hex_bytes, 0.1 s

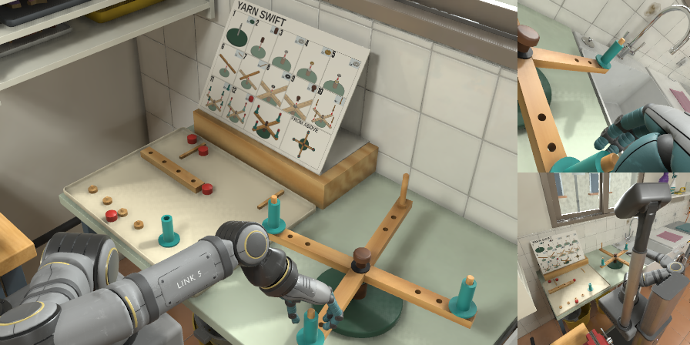R 85 840 700, 2 100 6, 100 -2 -9, 37, tips 13 15 105, 18 64 105, 3 64 106. Base. Camera 991, 0 61 79, 100 0 0

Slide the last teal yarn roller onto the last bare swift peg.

80B8027A88008008008BF800800800800800800800800800800800800
